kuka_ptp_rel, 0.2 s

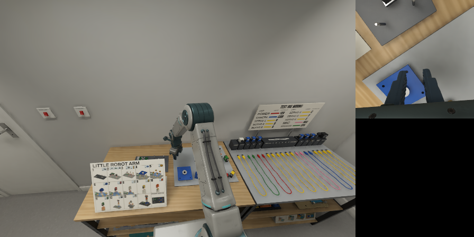R joints -4 46 7 102 -10 33 -41, 573 81 120, 0 0 -100, 85 -53 0, 25. Torso joints 588. Base. Camera 11 139 857, 81 -10 -57, -12 -99 0

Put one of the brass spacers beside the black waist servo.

PTP_REL {A1 4.07, A2 -1.91, A3 -1.05, A4 3.44, A5 0.80, A6 -1.18, A7 -0.43}
